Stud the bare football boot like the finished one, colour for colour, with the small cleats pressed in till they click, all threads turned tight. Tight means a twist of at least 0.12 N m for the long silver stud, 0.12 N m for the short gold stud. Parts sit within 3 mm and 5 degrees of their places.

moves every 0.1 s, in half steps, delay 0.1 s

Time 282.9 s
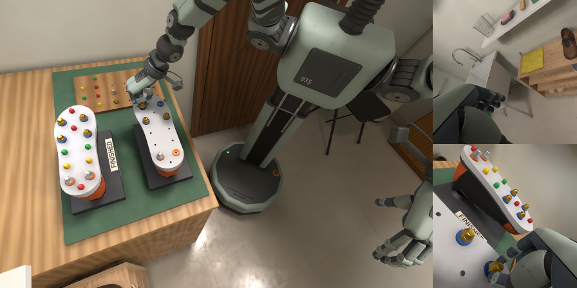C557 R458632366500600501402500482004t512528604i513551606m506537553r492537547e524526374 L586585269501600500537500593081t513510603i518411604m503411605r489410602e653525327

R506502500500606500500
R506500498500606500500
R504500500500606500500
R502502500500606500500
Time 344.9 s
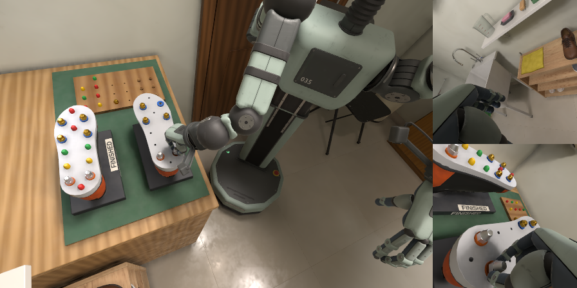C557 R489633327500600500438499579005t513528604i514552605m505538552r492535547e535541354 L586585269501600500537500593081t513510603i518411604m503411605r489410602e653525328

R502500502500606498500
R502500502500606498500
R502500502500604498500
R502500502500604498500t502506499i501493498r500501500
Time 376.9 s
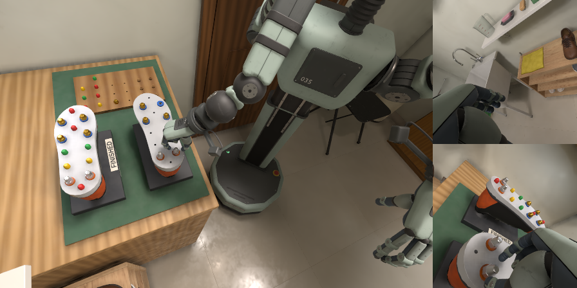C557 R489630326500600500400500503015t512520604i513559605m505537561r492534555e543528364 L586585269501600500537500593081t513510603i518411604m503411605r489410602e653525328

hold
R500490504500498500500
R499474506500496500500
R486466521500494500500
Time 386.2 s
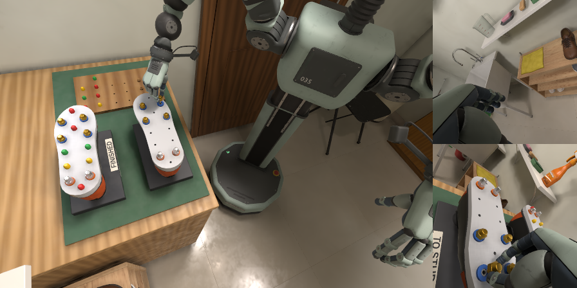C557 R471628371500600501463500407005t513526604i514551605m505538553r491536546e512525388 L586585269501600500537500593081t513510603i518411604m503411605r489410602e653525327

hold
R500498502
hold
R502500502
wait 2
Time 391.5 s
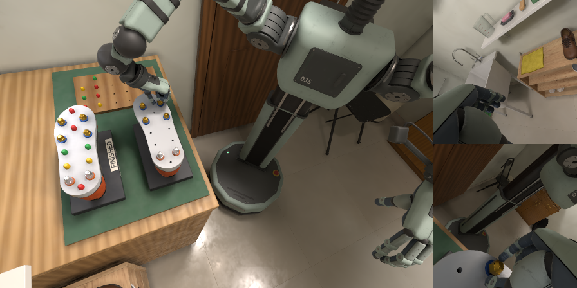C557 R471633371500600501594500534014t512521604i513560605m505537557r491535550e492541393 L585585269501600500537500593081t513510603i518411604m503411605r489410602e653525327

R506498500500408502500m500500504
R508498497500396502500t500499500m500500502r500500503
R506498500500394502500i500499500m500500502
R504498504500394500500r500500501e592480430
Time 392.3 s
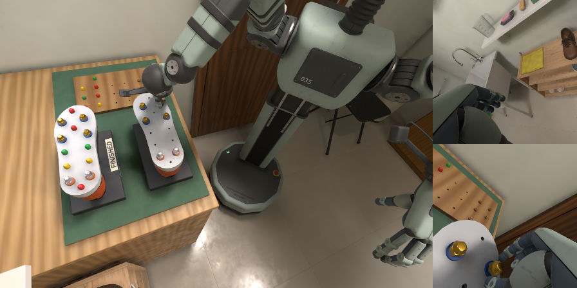C557 R472632371500600500473500596015t512520604i513559605m505537562r492534556e527531366 L586585269501600500537500593081t513510603i518411604m503411605r489410602e653525328

R500498500500396500500
R500500502500394500500
R500500502500394500500
R498498502500394500500
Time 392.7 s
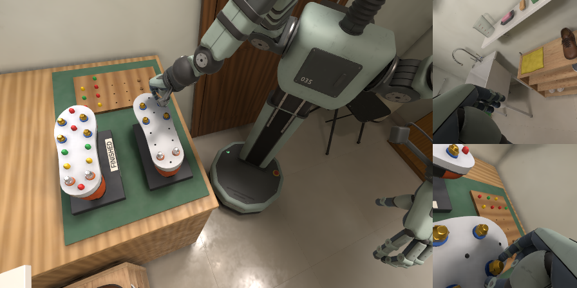C557 R472632371500600501407500538015t512520604i513559605m505537562r492534556e534525370 L586585269501600500537500593081t513510603i518411604m503411605r489410602e653525328

R498498500498398500500
R498500500498408500500e450478568
R500500502500414502500e455490556
R500498500500416502500e450496554
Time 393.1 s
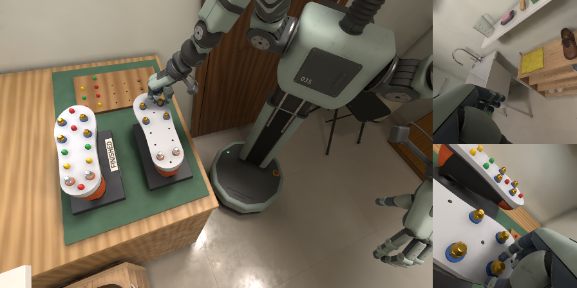C557 R472632371500600500403500476015t512520604i513559605m505537562r492534556e524520384 L586585269501600500537500593081t513510603i518411604m503411605r489410602e653525327

R500498500500418500500e444506551
R500498502500416500500e443516535
R500498502498406500500e439528511
R500498502498396500500e437534513
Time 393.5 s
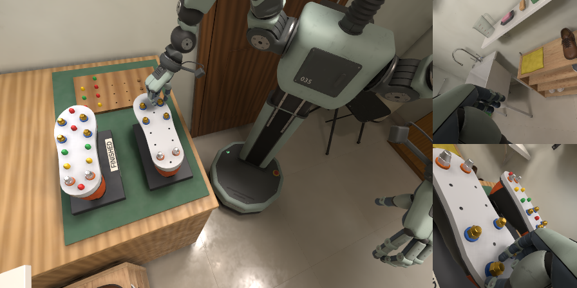C557 R471632371500600501436501423015t512520604i513559605m505537562r492534556e512523392 L586585269501600500537500593081t513510603i518411604m503411605r489410602e653525327

R502498500498392502500
R502498500498392502500
R502498502500394502500
R504498502500394500500
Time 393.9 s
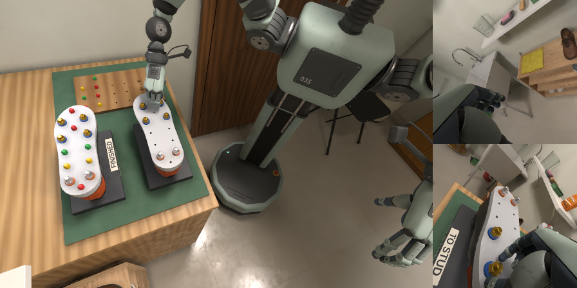C557 R471632371499600501512501401015t512520604i513559605m505537562r492534556e500531397 L586585269501600500537500593081t513510603i518411604m503411605r489410602e653525327

R504498502500394500500
R504500500500394500500
R504500500502396500500
R504498502502396502500
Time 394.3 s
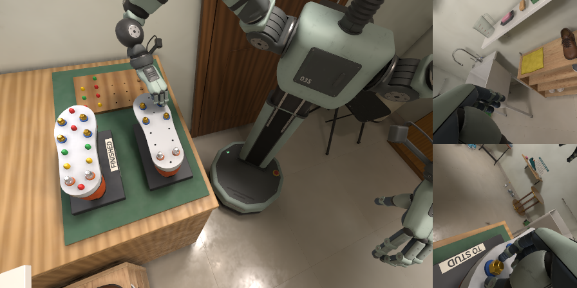C557 R471633371500600500581500441015t512520604i513559605m505537562r492534556e493540392 L586585269501600500537500593081t513510603i518411604m503411605r489410602e653525327

R504498502500396502500e495528458
R504498502500396500500t501501500i500499500
R504496502502396500500t501504500i500496500e528518427
R506498501502406500500
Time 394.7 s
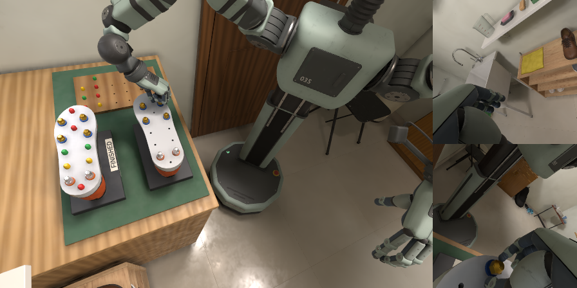C557 R471633371499600500598501517014t512521604i513558605m505537562r492534556e495545380 L586585269501600500537500593081t513510603i518411604m503411605r489410602e653525327

R506498500500444500500t500504500i500496500e532508447
R504498502500482500500t500503500i500496500
R502498506t500503500i500496500
Rt500503500i500496500
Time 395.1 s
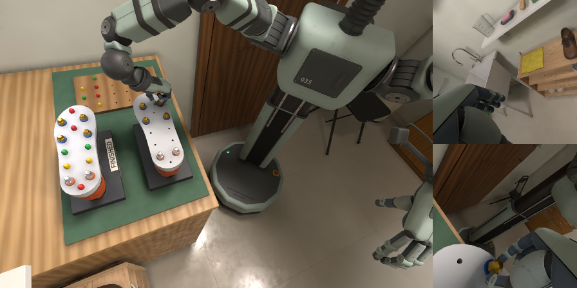C557 R472632371500600501586500551007t513525604i513554605m505537562r492534556e500546372 L586585269501600500537500593081t513510603i518411604m503411605r489410602e653525328

Rt499503500
R502500500500510500500t500501499
R502500500500550502500t501505499i501493498m500500499r500500499
R502498502498588502500t502509497i502489496m500500497r500500497
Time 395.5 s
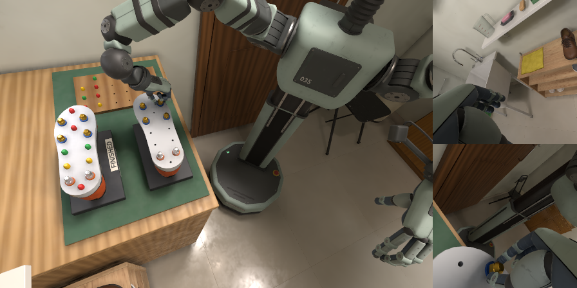C557 R471632371500600501590500543005t512526604i513553606m505537562r492534556e497545378 L586585269501600500537500593081t513510603i518411604m503411605r489410602e653525328

R502498504498604500500i502488496
R502498504498606498500t501510497i502488496m500500497
R502498502500604500500m500500497r500500498
R502498500500604500500r500500498
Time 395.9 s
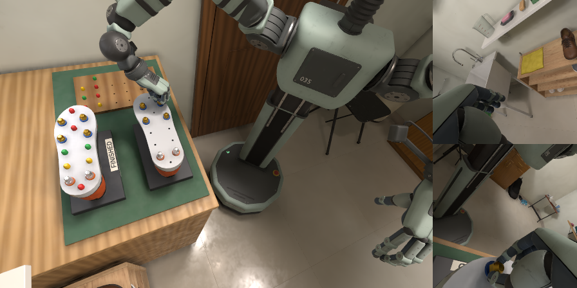C557 R471632371500600501591501457004t512528604i513552605m505537558r492534552e493539396 L585585269501600500537500593081t513510603i518411604m503411605r489410602e653525328

R502498500500606500500m500500497r500500498
R502498502500606500500r500500498e528462528
R502498504500604500500e535466489
R502500502500604500500t502510497m500500498r500500498e541470460
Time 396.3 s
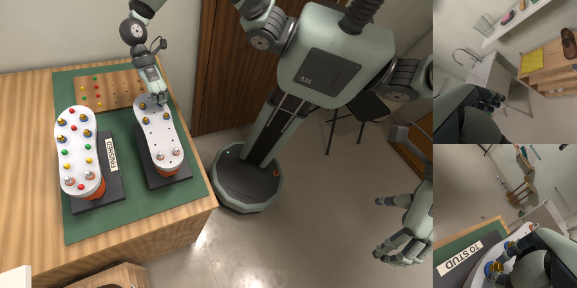C557 R471632371500600501540501409004t512527604i513551605m506537556r492534550e499531402 L586585269501600500537500593081t513510603i518411604m503411605r489410602e653525327

R502498500500606502500
R502498502500606502500e550472456
R502498502500604500500m500501498r500501498e560484421
R502500502500604500500
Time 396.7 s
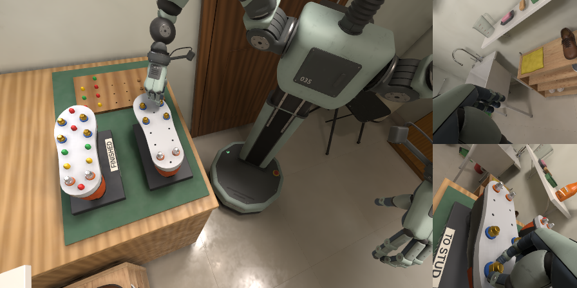C557 R471632371500600501453501412004t513528604i513551605m506537554r492534548e510525390 L586585269501600500537500593081t513510603i518411604m503411605r489410602e653525327

R504500500500596500500
R504498500500586500500
R504500502500582500500r499501500
R504500502500580500500e599534413
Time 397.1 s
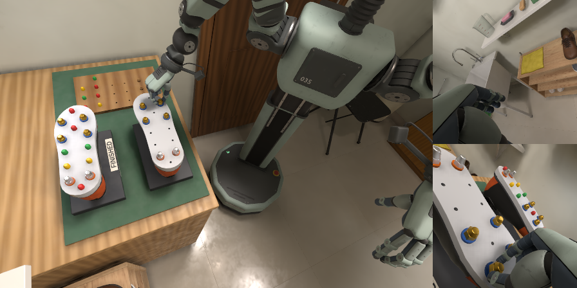C557 R471632371500600501408500461004t512528604i513551605m506538553r492535547e530528368 L586585269501600500537500593081t513510603i518411604m503411605r489410602e653525327

R504500502500580500500e578522451
R502500502500588500500e552508480
R502500502500600500500e516498501
R502500502500608500500e488500503
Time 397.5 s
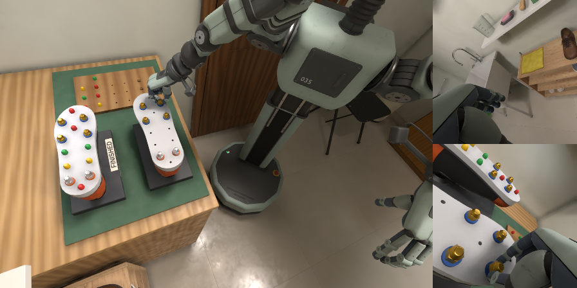C557 R472632371500600501401499517004t513528604i513552605m506538553r491536547e541530363 L586585269501600500537500593081t513510603i518411604m503411605r489410602e653525328

R502500500500608500500
R502500500500608500500
R504500500500606500500
R504500500498606500500
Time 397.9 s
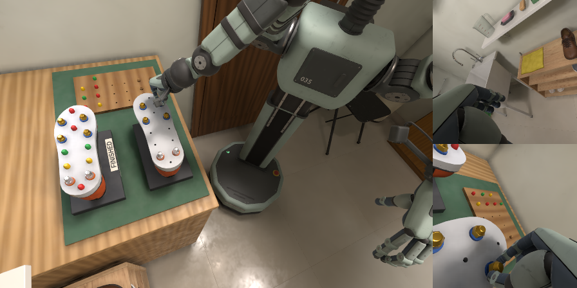C557 R471632371499600501445499584004t513528604i513551605m506538553r491536547e534533361 L586585269501600500537500593081t513510603i518411604m503411605r489410602e653525328

R504500500498606498500
R502500500498606498500t502509497
R502500500500606498500
R502498502500606498500
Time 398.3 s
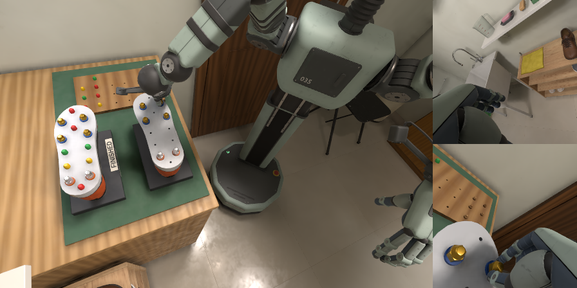C557 R471633371499600501533499595004t514528604i513552605m506538552r491536547e514536368 L586585269501600500537500593081t513510603i518411604m503411605r489410602e653525328

R500498502498606500500t502508498i501490497
R500500502498606500500t500503499i500496499
R500500504500602500500t499500500i500501500e407534616
R500498504500568498500t499499500
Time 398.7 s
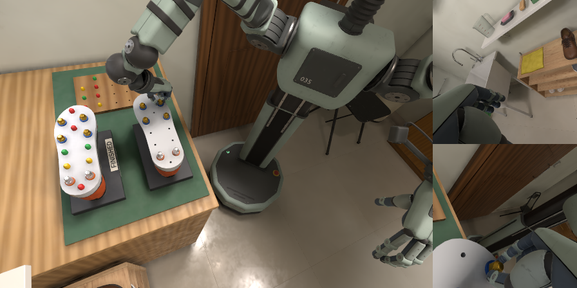C557 R471633371499600500586501551005t514527604i513552605m506538552r491536547e493540391 L586585269501600500537500593081t513510603i518411604m503411605r489410602e653525327

R502500502500526498500t500499500
Rt501499500i500501500
R506498500500500502500t501498500i500502500
Rt500496500i500504500
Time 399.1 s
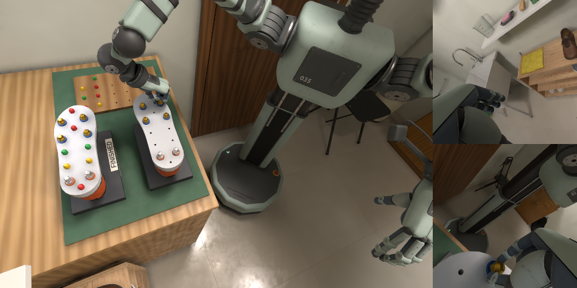C557 R471633371500600501595500531008t513525604i513555606m506538552r491536547e490542395 L586585269501600500537500593081t513510603i518411604m503411605r489410602e653525327

hold
Rt500497500m500499504r500499503
Rm500500505r500499504
R502498500500482500500t500498501m500500505r501499504
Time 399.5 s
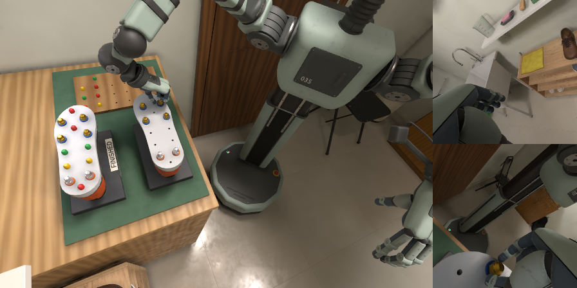C557 R471633372499600501595500531013t513522604i513558606m506537554r491535548e490542396 L586585269501600500537500593081t513510603i518411604m503411605r489410602e653525327

R504498500500442502500m500500505r501499505e534494427
R506498498500410502500m500500504
R506498498500396502500m500499503r500499504
R506498500500394500500m500499503e589476412
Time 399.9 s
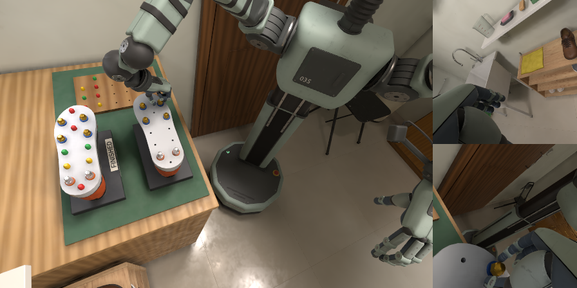C557 R471633371499600500561500579014t513520605i513558606m506537561r492534554e502538378 L586585269501600500537499593081t513510603i518411604m503411605r489410602e653525327

R504498504502396500500m500500501
R502498506500396502500m500500501
R502498504500396502500
R502498502500396500500
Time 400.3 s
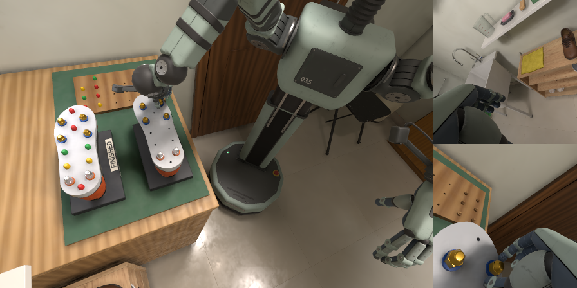C557 R472633371499600501485499599014t513520605i513558606m506537562r492534556e521533367 L586585269501600500537500593081t513510603i518411604m503411605r489410602e653525328

R502498500500396500500
R500498502500396500500
R500498502500394500500
R500498502500394500500
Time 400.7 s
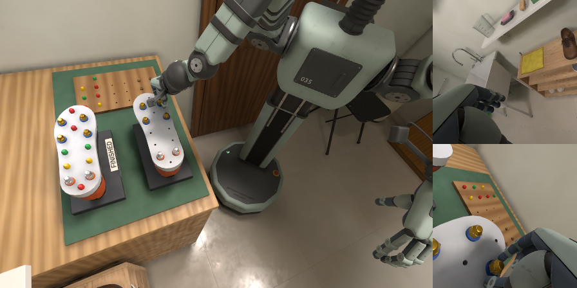C557 R472633371500600501418500558014t513520605i513558606m506536562r492534556e532527369 L586585269501600500537500593081t513510603i518411604m503411605r489410602e653525328

R500498502498394500500
R498498500498398500500
R498500500500408502500e455480562
R498500502500416502500e460490551
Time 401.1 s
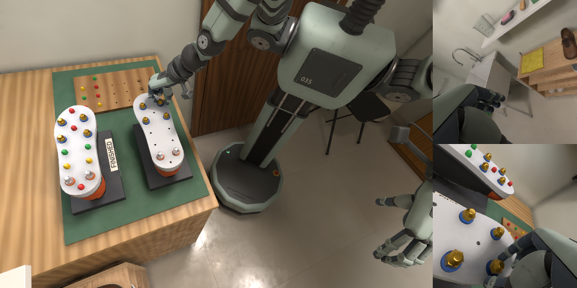C557 R472632371500600500400500494014t513520605i513558606m506536562r492534556e526521381 L586585269501600500537500593081t513510603i518411604m503411605r489410602e653525327

R500498500500418500500e454496552
R502498500500416500500e444504553
R500498502498414500500e441514539
R500498502498406500500e441528517
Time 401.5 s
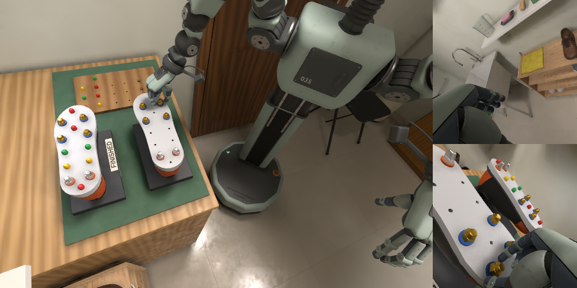C557 R472632371500600501422501437014t513520605i513558606m506536562r492534556e515521392 L586585269501600500537500593081t513510603i518411604m503411605r489410602e653525327

R500498502500398502500e439532517
R500498500500394502500
R502498500498392500500
R504498502498394500500
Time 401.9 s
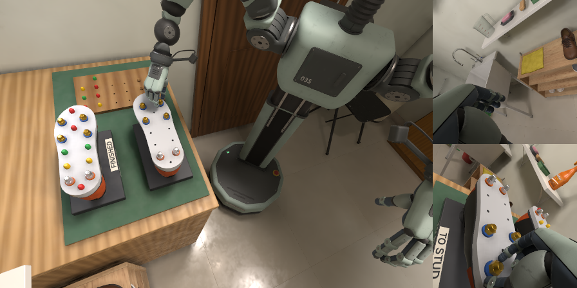C557 R471632371499600501488501401014t513520605i513558606m506536562r492534556e502528398 L586585269501600500537500593081t513510603i518411604m503411605r489410602e653525327

R504498502500394500500
R504500502502394500500
R504500500500396500500
R504498500500398500500
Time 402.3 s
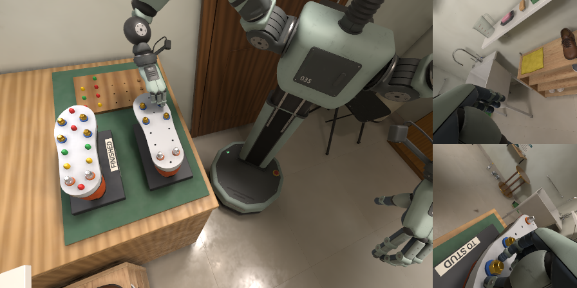C557 R471633371500600501565501424014t513520605i513558606m506536562r492534556e494537395 L586585269501600500537500593081t513510603i518411604m503411605r489410602e653525327

R504498502500396502500
R504498502500396502500
R504498502502396500500t500504500i500497500e506526447
R504498502502396500500t500507500i500494500
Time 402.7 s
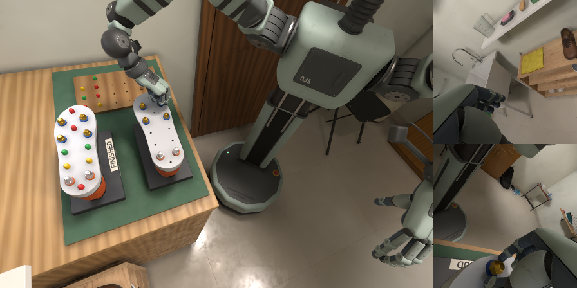C557 R471633371499600500600501504013t513521605i513558606m506536562r492534556e493544385 L585585269501600500537500593081t513510603i518411604m503411605r489410602e653525327

R504498502500406500500e538514423
R506498500500444500500t500506500i500494500
Rt500506499i500499499
Rt500503499i500497499
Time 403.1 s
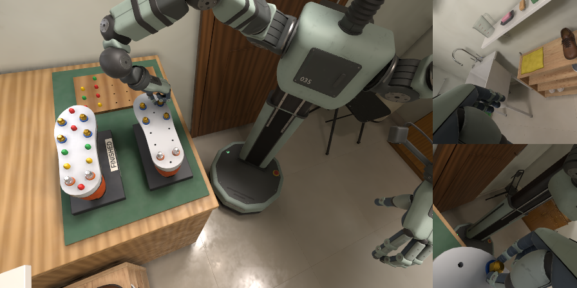C557 R472633370500600501588500547005t513527605i513553606m506536562r492534556e499546374 L586585269501600500537500593081t513510603i518411604m503411605r489410602e653525328

Rt500506498i501494498r500500499
Rt500510497i501489497m500500498r500500498
R502498502500510502500t502512496i502486496m500500497r500500497
R502498504500550502500t502512496i502487496
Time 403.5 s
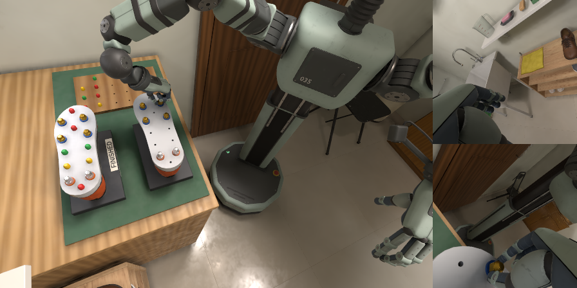C557 R471633371500600500589500546004t512528605i513552605m506537561r492534554e498546374 L586585269501600500537500593081t513510603i518411604m503411605r489410602e653525328

R502498504500588500500m500500497r500500498
R502498504498602498500m500500497r500500498
R502498504498604500500r500500498
R502498502500604500500
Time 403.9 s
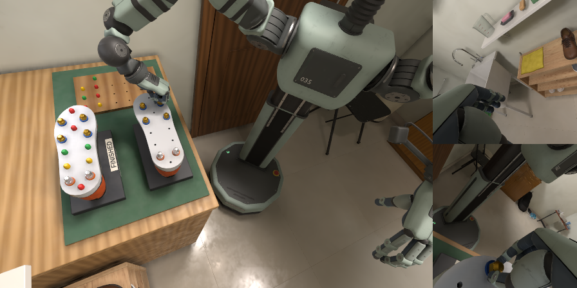C557 R471633371500600500598500483003t512528604i513552605m506537558r492534552e492541393 L585585269501600500537500593081t513510603i518411604m503411605r489410602e653525328

R504498502500606500500m500500497r500500498
R504498502500604500500
R502498502500604500500e530464522
R502498502500604500500m500500498r500501498e535466489
